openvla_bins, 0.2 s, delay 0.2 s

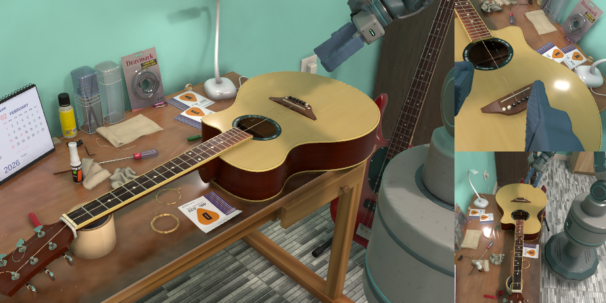R 227 -236 1343, -78 51 35, -1 -57 82, 60. Camera 786, 1 -83 -56

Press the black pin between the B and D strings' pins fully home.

128 128 128 128 128 128 171
